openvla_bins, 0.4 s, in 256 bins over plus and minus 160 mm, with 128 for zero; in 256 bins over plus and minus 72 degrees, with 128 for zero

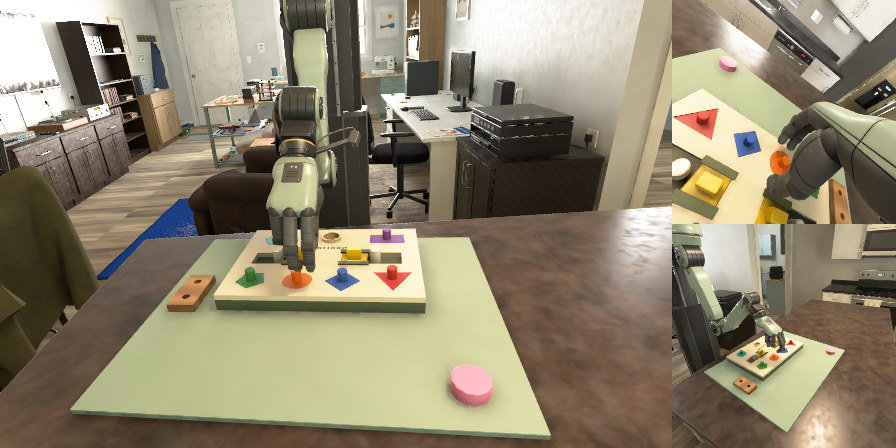R -49 49 710, 6 91 42, -15 42 -89, 54, tips 19 19 149, 31 92 150, 8 92 150, -13 48 78. Base. Camera 426, -7 -91 -41

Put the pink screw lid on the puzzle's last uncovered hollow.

178 148 75 127 122 125 149 128 126 128 128 130 128 128 130 128 128 128 129 128 128 128
